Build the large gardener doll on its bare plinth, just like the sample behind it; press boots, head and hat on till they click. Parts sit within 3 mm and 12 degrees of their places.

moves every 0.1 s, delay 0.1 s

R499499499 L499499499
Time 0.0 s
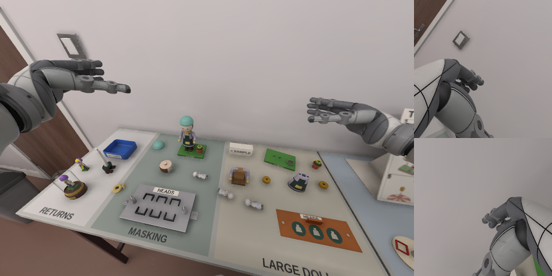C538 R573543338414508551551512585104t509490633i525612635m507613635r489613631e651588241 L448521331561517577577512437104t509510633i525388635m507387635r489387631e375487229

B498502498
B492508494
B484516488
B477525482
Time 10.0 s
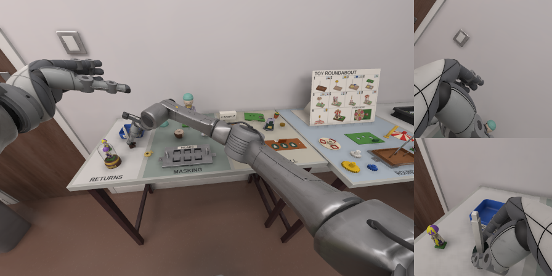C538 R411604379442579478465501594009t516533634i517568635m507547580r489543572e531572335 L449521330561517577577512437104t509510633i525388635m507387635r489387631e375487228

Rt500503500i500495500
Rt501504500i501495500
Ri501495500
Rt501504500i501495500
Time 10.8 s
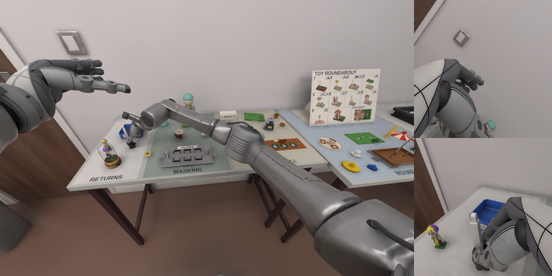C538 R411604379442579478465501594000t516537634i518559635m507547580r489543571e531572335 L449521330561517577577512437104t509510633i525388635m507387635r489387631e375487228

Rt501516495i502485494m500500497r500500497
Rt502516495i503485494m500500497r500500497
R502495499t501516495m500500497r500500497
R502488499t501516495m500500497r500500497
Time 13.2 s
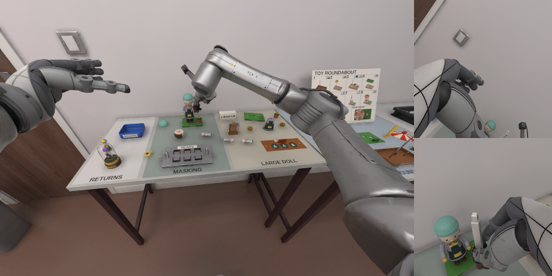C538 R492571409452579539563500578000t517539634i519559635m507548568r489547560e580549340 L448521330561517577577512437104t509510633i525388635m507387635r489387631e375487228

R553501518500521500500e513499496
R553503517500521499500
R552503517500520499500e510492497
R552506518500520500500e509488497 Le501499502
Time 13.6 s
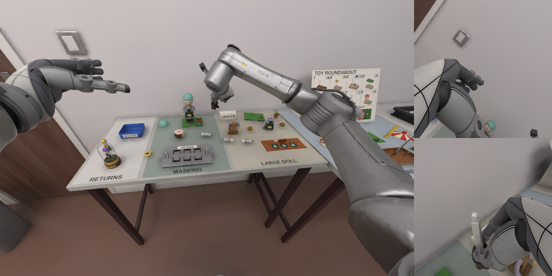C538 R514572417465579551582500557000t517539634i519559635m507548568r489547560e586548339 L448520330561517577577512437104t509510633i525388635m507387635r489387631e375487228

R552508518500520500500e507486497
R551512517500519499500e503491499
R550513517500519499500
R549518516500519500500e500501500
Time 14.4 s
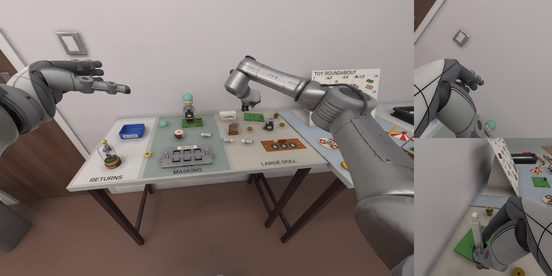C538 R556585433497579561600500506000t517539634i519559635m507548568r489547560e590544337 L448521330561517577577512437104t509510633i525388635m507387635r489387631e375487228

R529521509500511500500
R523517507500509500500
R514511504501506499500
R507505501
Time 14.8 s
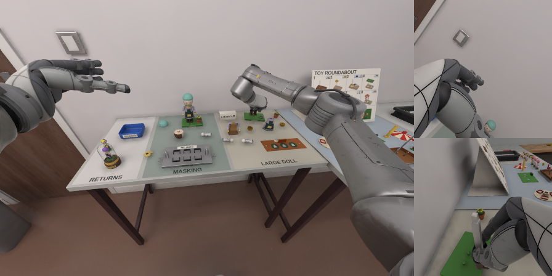C538 R569594437507579560599500489000t517539634i519559635m507548568r489547560e587548338 L448521330561517577577512437104t509510633i525388635m507387635r489387631e375487227

R502500499
hold
Rt504516494
Rt504516494
Rt504516494
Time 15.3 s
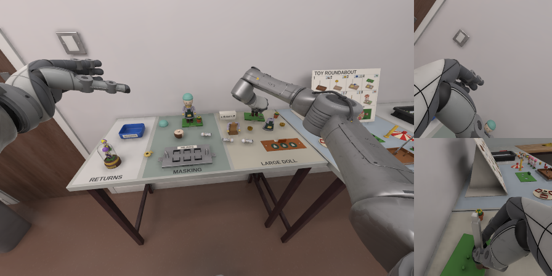C538 R571595438509579561599499487000t517539634i519559635m507548568r489547560e587549338 L448521330561517577577512437104t509510633i525388635m507387635r489387631e375487227

R499499499t505516495
Rt505515495
R499499499t505515495
Rt505516494
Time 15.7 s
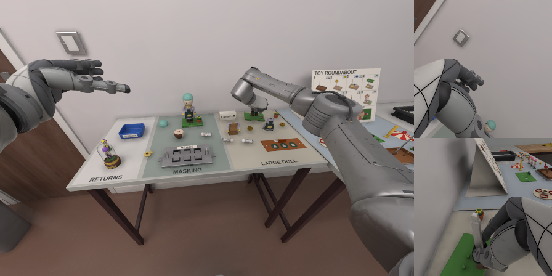C538 R570595438509579561599499487000t517539634i519559635m507548568r489547560e587549338 L448521330561517577577512437104t509510633i525388635m507387635r489387631e375487227

Rt505516494
R500499500500501501500t505516494
R500500508499503502500t505516495
R500500517499506502500t505516495e464497509
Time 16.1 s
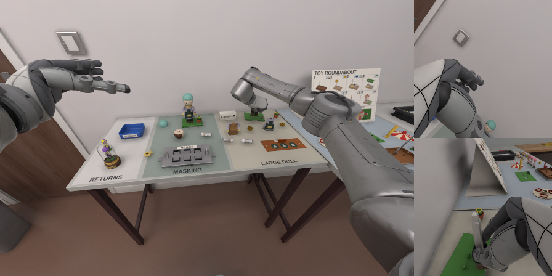C538 R570595439509579561599500486000t517539634i519559635m507548568r489547560e586549339 L448521330561517577577512437104t509510633i525388635m507387635r489387631e375487228

R500500519499507502500t505516495e456495510 Le501499502
R500501514500507502500t505516494
R501504508t505516494
R500503504501502501500t505516494
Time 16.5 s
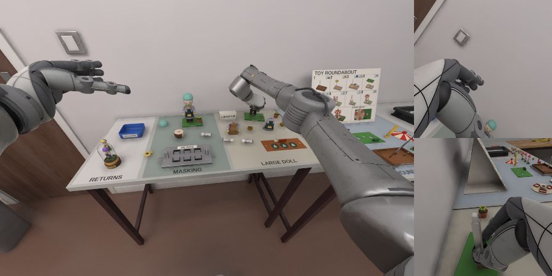C538 R570596446512580558597503477000t517539634i519559635m507548568r489547560e572548341 L448521330561517577577512437104t509510633i525388635m507387635r489387631e375487227

R501505501t505516494
R501504499t506516495
R501503499t506516495
R501502498t506516495
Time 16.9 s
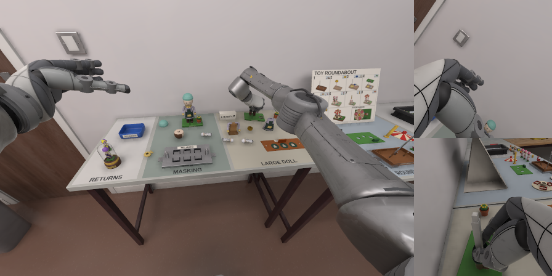C538 R570598447512580559597503476000t517539634i519559635m507548568r489547560e568549342 L448521330561517577577512437104t509510633i525388635m507387635r489387631e375487227

R500502498t506516494
R500502498t506516494
Rt506516494
Rt506516494
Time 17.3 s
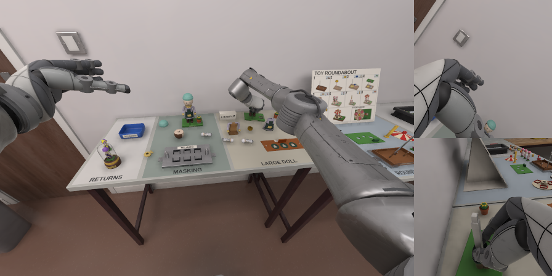C538 R570600447512580559597503476000t517539634i519559635m507548568r489547560e568550342 L448521330561517577577512437104t509510633i525388635m507387635r489387631e375487227

Rt506516494
Rt506515495
Rt506515495
Rt506515495
R501499498t506516494
Rt506516494i501485494
Rt506516494
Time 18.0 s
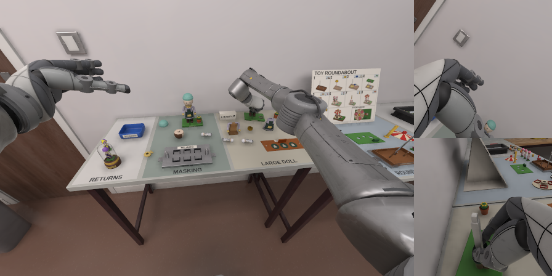C538 R570600447512580559597503476000t517539634i519559635m507548568r489547560e568550342 L448521330561517577577512437104t509510633i525388635m507387635r489387631e375487227

Rt507516494
Rt507515494
Rt507515495
R500500498t507515495
R500501498t507516495
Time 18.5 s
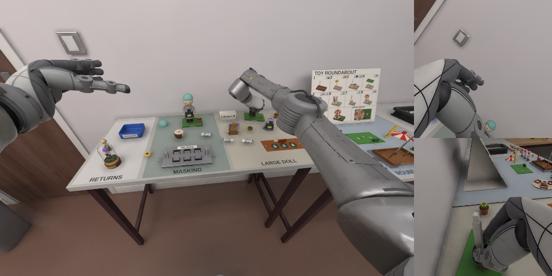C538 R570600447512580559597503476000t517539633i517560635m507548568r489547560e568550342 L448521330561517577577512437104t509510633i525388635m507387635r489387631e375487227

R500503498t507516495
R500503498t507516494
R500503498t507516494
R501505498t507516494
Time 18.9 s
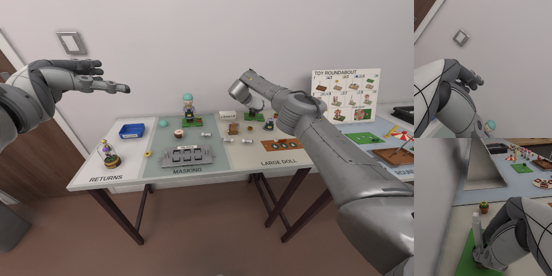C538 R570601447512580559597503476000t517539634i517560635m507548568r489547560e568550342 L448521330561517577577512437104t509510633i525388635m507387635r489387631e375487227

R501506498t507515495
R500507498t506515495
R500508498t506516495
R500510498t506516495
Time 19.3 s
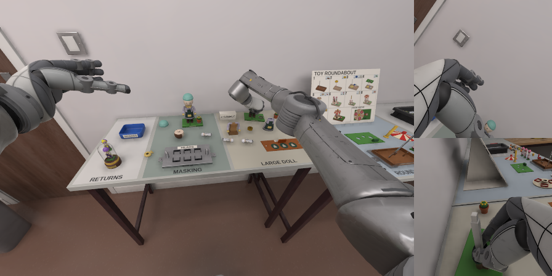C538 R571601447512580559597503476000t517539633i517559635m507548568r489547560e568551342 L448521330561517577577512437104t509510633i525388635m507387635r489387631e375487228

R500511498t506516495
Rt501515495i503484494
R500509499t501515495
R500505499t501515495
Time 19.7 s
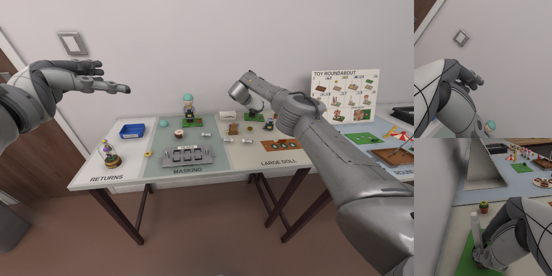C538 R571601447512579560597503476000t517539634i518559635m507548568r489547560e568551343 L448521331561517577577512437104t509510633i525388635m507387635r489387631e375487229

R501502499t501515495
R501499498t501514495
R500497498t501515495
Rt501515495
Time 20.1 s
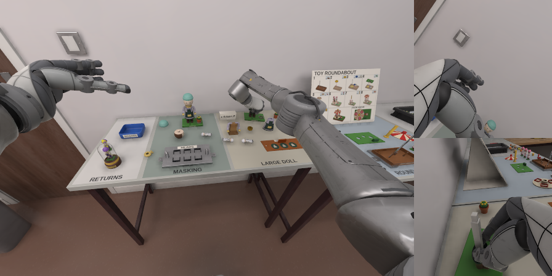C538 R570601447512580559597503476000t517539634i518560635m507548568r489547560e568550342 L448521330561517577577512437104t509510633i525388635m507387635r489387631e375487228

Rt501515495
Rt501515495
Rt501515494
Rt501515494
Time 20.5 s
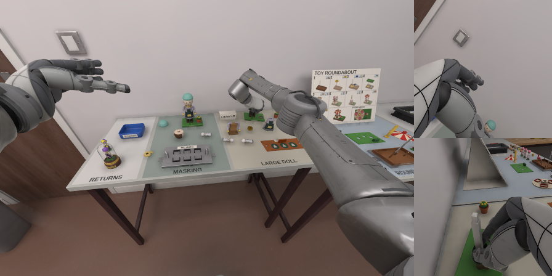C538 R570601447512580559597503476000t517539634i518559635m507548568r489547560e568550342 L448521330561517577577512437104t509510633i525388635m507387635r489387631e375487227

Rt501508498i501492497
Rt500500501i500501500
Rt500499500
Ri500501500
Rt500500499
Rt500499500i500501500
Rt499496500i499505500m500500501
Rt499491500i499511500m500501504r500498505
Rt498489500i498513500m500499505
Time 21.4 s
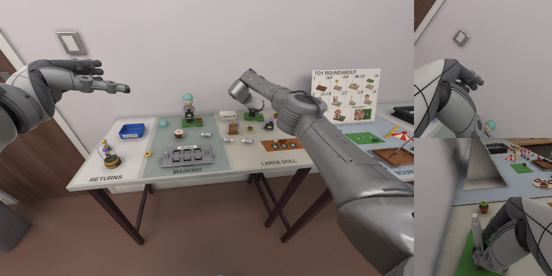C538 R570601447512580559597503476005t516534634i518564636m507548568r489547560e568550342 L448521330561517577577512437104t509510633i525388635m507387635r489387631e375487227

Rt498488500i499513500m500499508r500499506
Rt498489500i499511500m500499505r500499506
Rt498489500i499511500m500501504r500499505
Rt499491500i500510500m500500502r500498504
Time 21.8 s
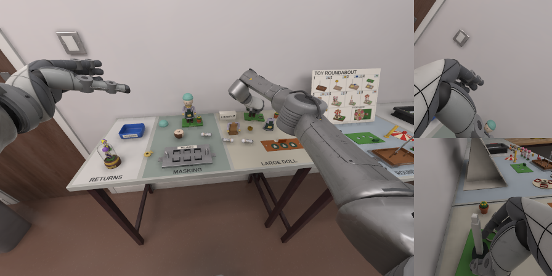C538 R570601447512580559597503476027t514520634i516579636m507547576r489545568e568550342 L448521330561517577577512437104t509510633i525388635m507387635r489387631e375487227

Rm500499504r500499502
Rt500498500m500499503
hold
R500497495
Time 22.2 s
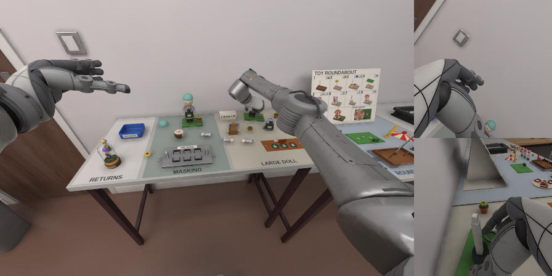C538 R570601447512580559597503476037t513514634i517588636m507547580r489543571e568550342 L448521330561517577577512437104t509510633i525388635m507387635r489387631e375487227

R498493488
R497487479
R496483472
R500481472501496500500
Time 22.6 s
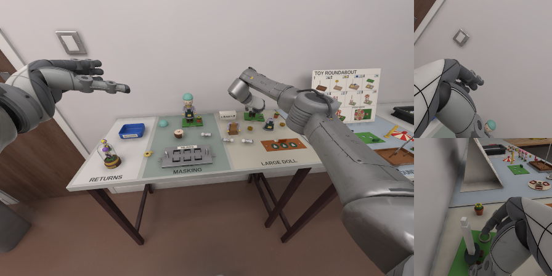C538 R569597441512580559597503476037t513514634i517588636m507547580r489543571e575549341 L448521330561517577577512437104t509510633i525388635m507387635r489387631e375487227

R508483475502490499500
R516487477503485499500
R520490478504482500500
R521491480505481500500
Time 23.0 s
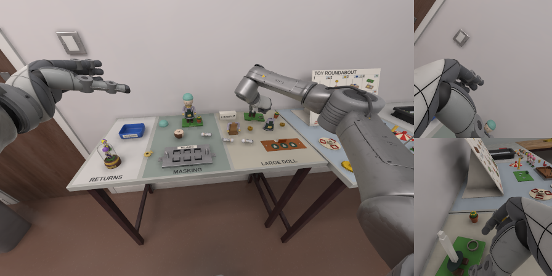C538 R572591431504577564600502491037t513514634i517588636m507547580r489543571e594544336 L448521330561517577576512437104t509510633i525388635m507387635r489387631e375487227

R521492480505481500500
R521494480505481500500
R521496480505481501500
R521498481506481501500
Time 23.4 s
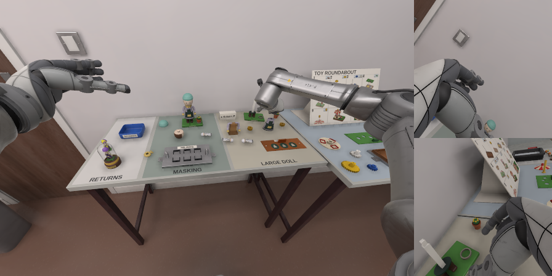C538 R580588424486572568598502518037t513514634i517588636m507547580r489543571e616542323 L448521330561517577576512437104t509510633i525388635m507387635r489387631e375487228

R521501481506481502500
R521505481505481502500
R520508481505481502500
R520512481505481503500
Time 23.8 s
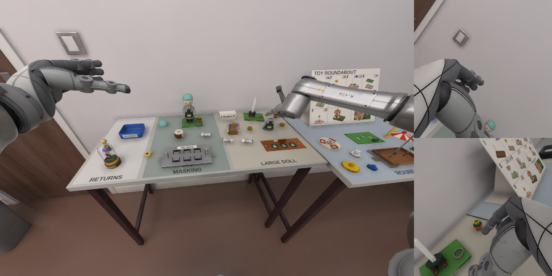C538 R588590417467566567590501544037t513514634i517588636m507547580r489543571e632540307 L448521330561517577576512437104t509510633i525388635m507387635r489387631e374487228

R521516481505481503500
R520518482504482503500
R517518485504484503500
R514517488503487503500
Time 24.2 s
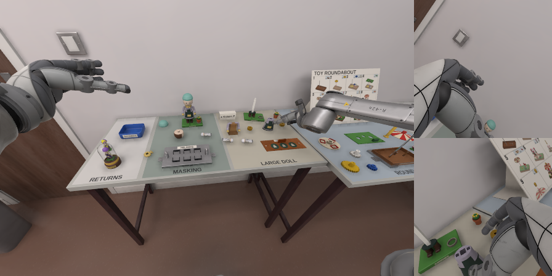C538 R595596410448561560576501565037t513514634i517588636m507547580r489543571e642539293 L448521330561517577576512437104t509510633i525388635m507387635r489387631e374487228

R511515490503490502500
R508510493502493501500
R503504496
hold
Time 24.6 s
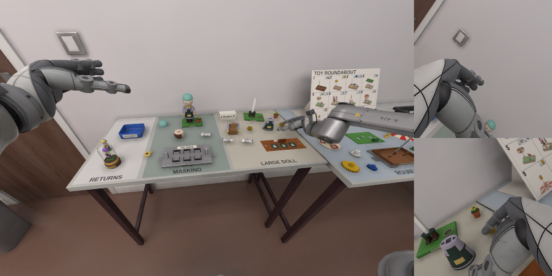C538 R599602406439557554567500575037t513514634i517588636m507547580r489543571e645539288 L448521331561517577577512437104t509510633i525388635m507387635r489387631e374487228

R499499499
hold
R495502503
R488506510
R483509515
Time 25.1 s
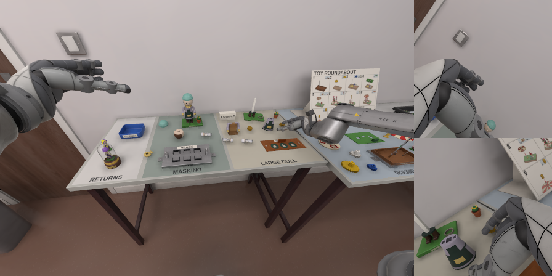C538 R597602407439557554567501575037t513514634i517588636m507547580r489543571e645540288 L448521331561517577577512437104t509510633i525388635m507387635r489387631e374487228

R482508516
R484506514
R486505511
R488503509
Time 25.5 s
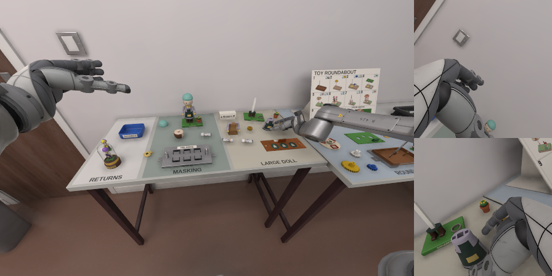C538 R591606414439557554566501575037t513514634i517588636m507547580r489543571e642545295 L448521330561517577577512437104t509510633i525388635m507387635r489387631e375487228

R490502508
R493501505
hold
hold
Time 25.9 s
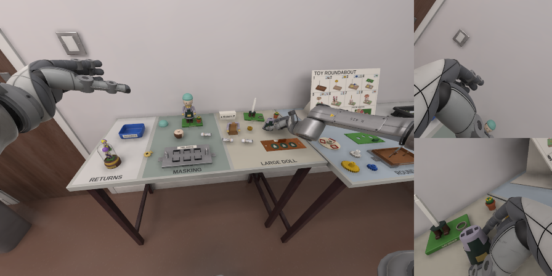C538 R587608417439557554567501575037t513514634i517588636m507547580r489543571e639548299 L448521330561517577577512437104t509510633i525388635m507387635r489387631e375487228

R499498499
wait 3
R499499500
hold
hold
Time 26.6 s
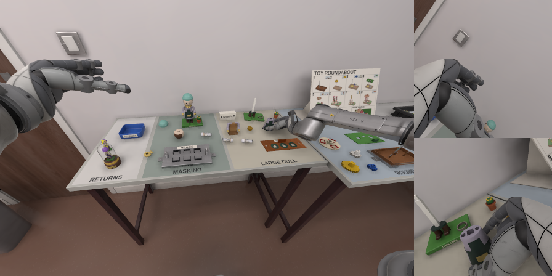C538 R587608417439557554567500575037t513514634i517588636m507547580r489543571e639548299 L448521330561517577577512437104t509510633i525388635m507387635r489387631e374487228

hold
Rt501504500i500497500
Rt501505500i500495500
hold
Ri500495500
Rt500502500i499495500
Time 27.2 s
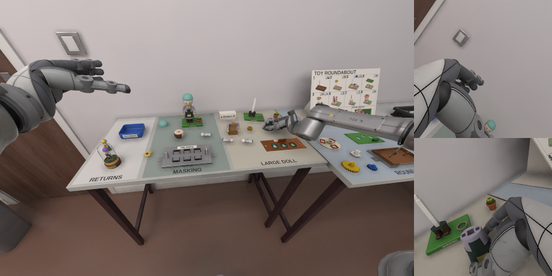C538 R587608417439557554567500575031t513518634i517583636m507547580r489543571e639548300 L448521330561517577577512437104t509510633i525388635m507387635r489387631e375487228

Ri499494500
Rt501503500i500494500
Rt500504500i500494500
Ri500493500
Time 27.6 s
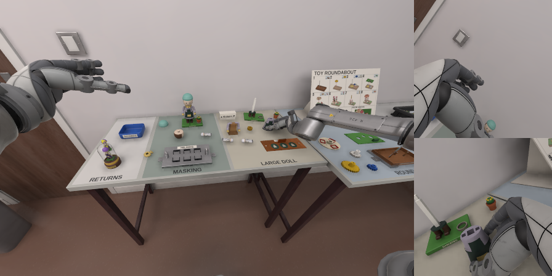C538 R587608417439557554567500575025t514521634i516577636m507547580r489543571e639548300 L448521330561517577577512437104t509510633i525388635m507387635r489387631e375487228

Rt501504500i500494500
Rt500499500i500498499
Rt500507499i501493498m500500499
Rt501514497i502487496m500500497r500500497
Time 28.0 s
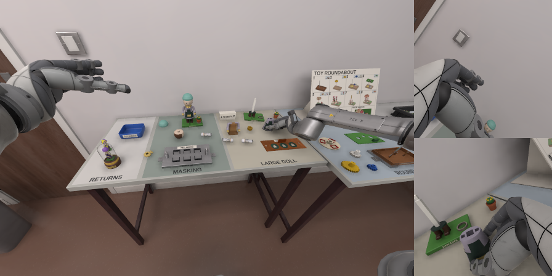C538 R587608417439557554567500575022t514521634i516573636m507547580r489543571e639548300 L448521330561517577577512437104t509510633i525388635m507387635r489387631e375487228

Rt502519496i503483495
Rt501518496m500500496r500500497
Rt501518496m500500497r500500497
R499494499t501517496m500500497r500500497
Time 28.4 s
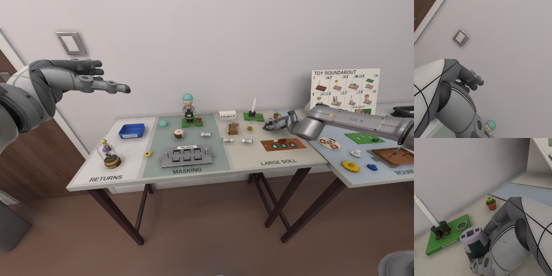C538 R587608417439557554567501575019t514524634i517571635m507547576r489543568e639548299 L448521330561517577577512437104t509510633i525388635m507387635r489387631e374487228

R499487499t501517496m500500497r500500497
R499480503t501517496m500500497r500501497
R498476510t501517496m500500497r500501497
R496471519t501517496m500500497r500501497
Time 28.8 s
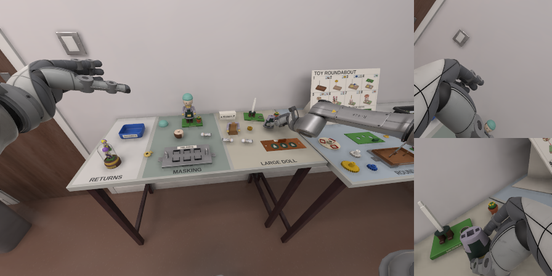C538 R587602418439557554567500575019t514524634i517571635m507547572r489544564e639546299 L448521330561517577577512437104t509510633i525388635m507387635r489387631e374487228

R494465527500499499500t501517496m500500497
R493460532t501517496m500501497r500501498
R494457535500499500500t502517496
R494460533t502517496r500502499
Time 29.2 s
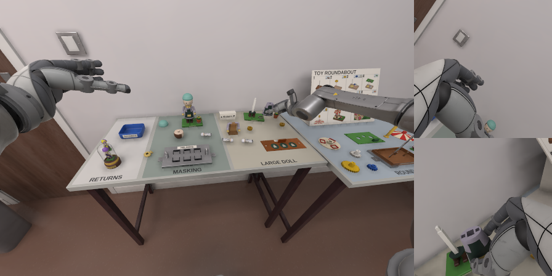C538 R585588430439558554566500575020t514524634i517571635m507548569r489545561e634540305 L448521330561517577577512437104t509510633i525388635m507387635r489387631e375487228

R495464529501499500500t502517497m500501499
R496470523t502517497e484499517
R497476518e486499514
R497483512e489499511
